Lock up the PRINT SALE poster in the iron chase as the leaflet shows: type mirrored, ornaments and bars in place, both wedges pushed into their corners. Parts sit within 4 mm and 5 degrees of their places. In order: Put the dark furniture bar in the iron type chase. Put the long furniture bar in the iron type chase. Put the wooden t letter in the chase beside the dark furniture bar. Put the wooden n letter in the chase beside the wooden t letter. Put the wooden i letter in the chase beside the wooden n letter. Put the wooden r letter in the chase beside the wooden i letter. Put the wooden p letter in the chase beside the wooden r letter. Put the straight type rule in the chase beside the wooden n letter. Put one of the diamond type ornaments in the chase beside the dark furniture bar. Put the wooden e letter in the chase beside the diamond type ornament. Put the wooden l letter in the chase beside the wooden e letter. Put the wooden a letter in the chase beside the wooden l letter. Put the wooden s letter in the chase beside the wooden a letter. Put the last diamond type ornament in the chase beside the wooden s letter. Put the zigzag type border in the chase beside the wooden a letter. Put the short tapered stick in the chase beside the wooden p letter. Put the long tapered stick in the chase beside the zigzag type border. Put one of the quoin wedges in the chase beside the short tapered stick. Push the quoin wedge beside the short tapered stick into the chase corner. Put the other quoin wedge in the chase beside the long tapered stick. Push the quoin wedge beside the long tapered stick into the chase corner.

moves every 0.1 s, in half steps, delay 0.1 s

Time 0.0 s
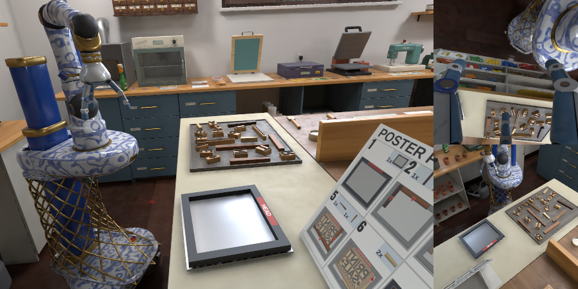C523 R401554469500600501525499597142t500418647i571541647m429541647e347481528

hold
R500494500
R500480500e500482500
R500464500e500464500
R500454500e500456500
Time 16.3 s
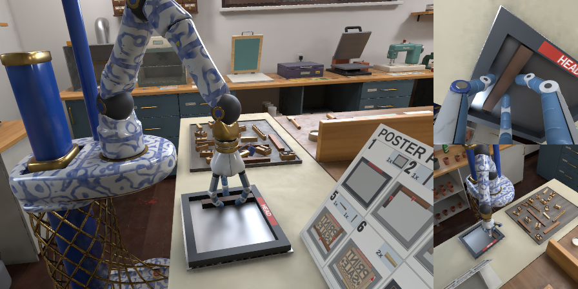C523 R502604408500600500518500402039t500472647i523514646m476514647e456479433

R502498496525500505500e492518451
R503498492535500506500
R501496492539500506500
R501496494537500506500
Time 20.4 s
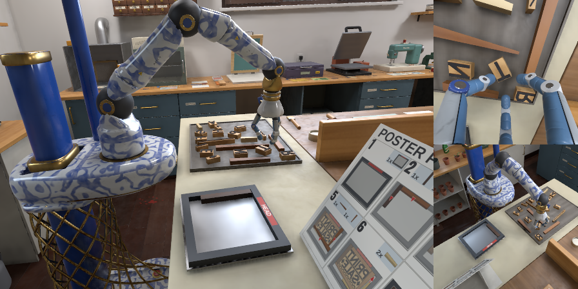C523 R544591493498600506599503483043t500471647i525515646m474515647e480494461

R541506580491466495500
R533508561494474497500
R522512538496484496500
R512516521498490498500
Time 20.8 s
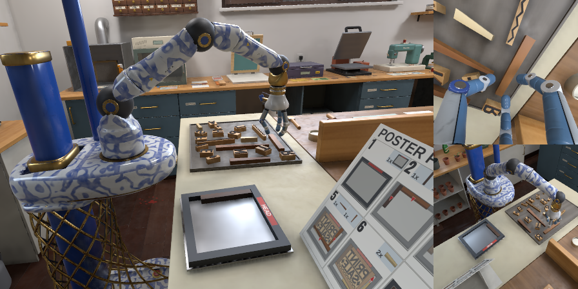C523 R553593509499600500600501507043t500471647i525515646m474515647e486504471

R503510508500496498500
hold
hold
R506508499
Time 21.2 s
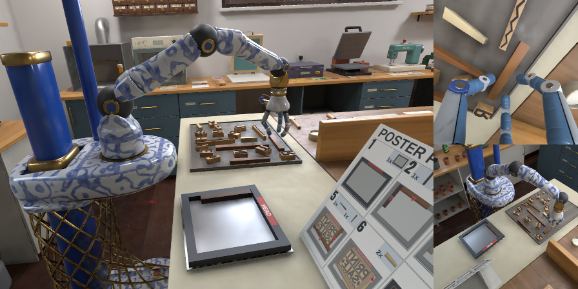C523 R554595510500600500600500509043t500471647i525515646m474515647e487505472

R510518503500498500500
R508526503
R502530500
R500528498
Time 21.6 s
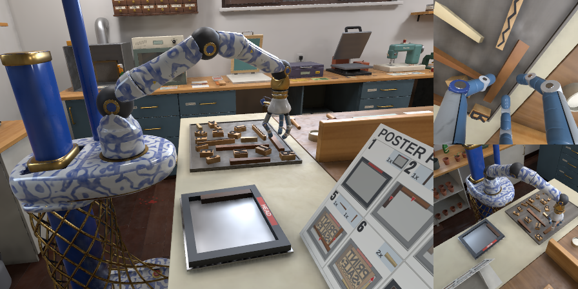C523 R555599511500600500599500510043t500471647i525515646m474515647e489508473

R500526500t500503500i498498500m502499500
R500520500t500506500i496497500m504498500
R500512500
Rt500506500i496498500m504497500
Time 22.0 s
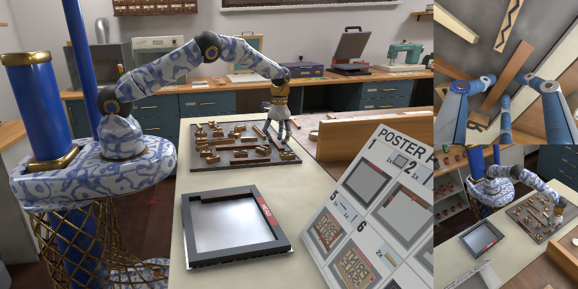C523 R555604511500600500599500510037t500474647i523513646m476514647e490510473

Ri496498500m504497500
R500500500t500501500i496498500m504497500
Rt500503499i498498499m503498499
Rt500504498i498498498m503498498
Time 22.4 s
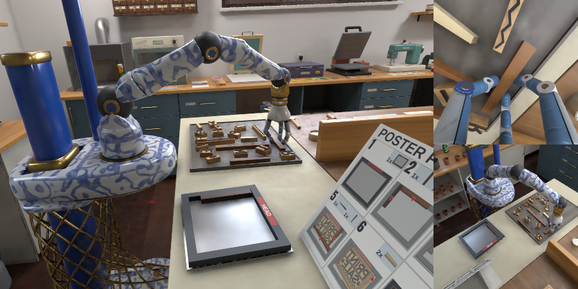C523 R555604511500600500599500510030t500477647i519512647m480512647e490510473

Rt500506498i497497498m504497498
Rt500506498m503497499
Rm502497499
R500498500
